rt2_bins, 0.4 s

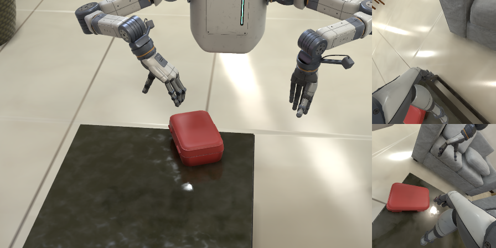R 353 -174 554, -1 -14 -99, 17 98 -14, 94, tips 15 -8 124, 21 102 126, 4 101 126, -13 101 122, -28 101 104. L 376 234 531, 42 -21 -88, 87 -20 46, 96, tips 15 12 122, 21 -105 124, 4 -106 125, -13 -106 122, -28 -103 103. Camera 1722 64 1420, -81 -10 -58, -11 99 -1

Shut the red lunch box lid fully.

1 128 128 128 128 128 128 6 128 128 128 128 128 128 128 128 128 128 128 128 128 128 128 128 128 128 128 128 128 0 128 128 128 128 128 128 128 128 128 128 128 128 128 128 128
